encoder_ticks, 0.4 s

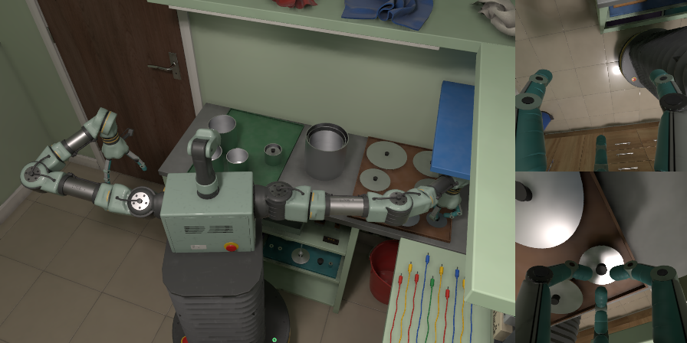R joints 88 101 -88 47 -125 110 -99, 143 -823 42, 0 0 -100, -99 -17 0, 27, tips 0 -22 133, 19 11 132, -19 11 132. L joints 121 80 -92 132 -117 135 -85, 294 368 177, 0 0 -100, 0 -100 0, 142, tips 0 82 147, 71 -41 147, -71 -41 147. Torso joints 271. Base. Camera -815 -182 1351, 68 2 -74, 0 -100 -3
3053,3195,1043,2586,622,3299,923,27,0,-22,133,19,11,132,-19,11,132,3422,2957,996,3553,713,3590,1082,142,0,82,147,71,-41,147,-71,-41,147,271,0,0,2048

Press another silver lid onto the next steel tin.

3077,3196,956,2590,696,3229,959,26,0,-19,133,18,10,132,-17,10,132,3422,2957,996,3553,713,3590,1082,142,0,82,147,71,-41,147,-71,-41,147,271,0,0,2048
